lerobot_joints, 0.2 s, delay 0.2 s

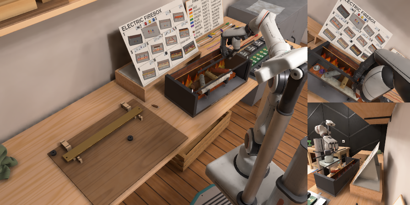R joints 38 -8 101 12 73 -76, 519 -199 303, 5 2 -100, 99 15 5, 0, tips 21 49 175, 33 68 176, 7 68 177, -14 61 79, -31 60 72. Torso joints 411. Base. Camera -391 853 1199, 62 -40 -68, -54 -84 0
{"j1.pos": 37.8, "j2.pos": -8.0, "j3.pos": 100.7, "j4.pos": 12.3, "j5.pos": 73.1, "j6.pos": -75.8, "grip.pos": 0, "thumb_x.pos": 21.2, "thumb_y.pos": 49.3, "thumb_z.pos": 175.0, "index_x.pos": 33.1, "index_y.pos": 68.5, "index_z.pos": 175.7, "middle_x.pos": 7.2, "middle_y.pos": 68.0, "middle_z.pos": 176.5, "ring_x.pos": -14.0, "ring_y.pos": 61.1, "ring_z.pos": 79.2, "little_x.pos": -31.3, "little_y.pos": 59.7, "little_z.pos": 72.1, "t1.pos": 410.6, "forward.pos": 0.0, "left.pos": 0.0, "turn_left.pos": 0.0}

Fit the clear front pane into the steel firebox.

{"j1.pos": 37.9, "j2.pos": -8.0, "j3.pos": 101.6, "j4.pos": 12.9, "j5.pos": 72.3, "j6.pos": -76.1, "grip.pos": 0, "thumb_x.pos": 21.9, "thumb_y.pos": 78.4, "thumb_z.pos": 163.9, "index_x.pos": 29.0, "index_y.pos": 54.7, "index_z.pos": 168.7, "middle_x.pos": 7.1, "middle_y.pos": 51.2, "middle_z.pos": 166.3, "ring_x.pos": -14.1, "ring_y.pos": 61.4, "ring_z.pos": 78.9, "little_x.pos": -30.8, "little_y.pos": 59.7, "little_z.pos": 72.1, "t1.pos": 410.7, "forward.pos": 0.0, "left.pos": 0.2, "turn_left.pos": 0.0}
